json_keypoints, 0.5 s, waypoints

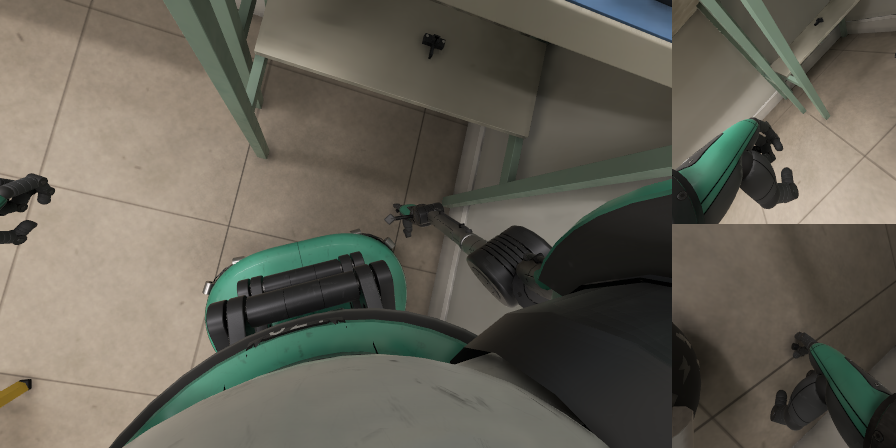R 184 -372 60, -64 -4 -77, 76 -15 -63, 89, tips 17 28 107, 26 142 98, 4 120 123, -9 40 66, -21 39 60. L 379 368 480, 0 0 -100, -77 64 -1, 16, tips 17 -25 106, 17 -69 108, 7 -44 74, -10 -40 66, -21 -39 59. Base. Head -15 59. Camera 262 -18 942, -1 -13 -99, -22 -97 13
{"right": {"points": [261.2, -367.6, 152.4, 142.9, -363.8, 94.5, 226.0, -380.4, 26.1], "thumb": [17.5, 27.5, 106.6], "index": [26.4, 142.5, 98.0], "middle": [4.2, 120.2, 122.8], "ring": [-9.5, 39.8, 65.8], "little": [-21.4, 39.3, 59.8]}, "left": {"points": [378.4, 368.3, 599.7, 365.3, 379.4, 479.6, 392.6, 356.5, 479.8], "thumb": [17.2, -25.5, 106.1], "index": [17.0, -68.6, 107.6], "middle": [6.5, -43.8, 74.0], "ring": [-9.9, -39.9, 66.1], "little": [-21.3, -39.2, 59.5]}, "base": [0.0, 0.0, 0.000], "head": [-0.262, 1.025]}

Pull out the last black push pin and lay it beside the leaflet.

{"right": {"points": [260.6, -367.2, 149.5, 142.4, -363.6, 91.5, 225.4, -380.2, 23.2], "thumb": [16.8, 28.1, 106.7], "index": [26.5, 142.8, 97.7], "ring": [-9.5, 39.7, 65.7], "little": [-21.3, 39.3, 59.9]}, "left": {"points": [378.5, 368.3, 599.7, 365.3, 379.3, 479.6, 392.6, 356.5, 479.8], "thumb": [17.1, -25.7, 106.1], "index": [17.0, -68.5, 107.6], "middle": [6.5, -43.8, 73.4], "ring": [-10.0, -39.8, 66.1], "little": [-21.0, -39.2, 59.5]}, "base": [-0.1, 0.0, 0.000]}
